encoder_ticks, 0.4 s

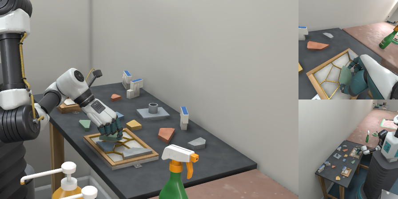R joints -32 19 126 -26 -94 121, 218 -409 51, 31 -10 -95, -29 -96 0, 33, tips 15 14 124, 15 79 125, 6 44 65, -10 42 58, -22 41 52. Torso joints 457. Camera -1172 -1013 764, 88 30 -36, 34 -94 4
1681,2259,3479,1756,974,3428,33,15,14,124,15,79,125,6,44,65,-10,42,58,-22,41,52,457

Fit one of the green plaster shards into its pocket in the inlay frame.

1684,2242,3447,1743,1003,3436,18,16,21,123,16,72,124,6,44,65,-11,42,57,-21,41,52,457
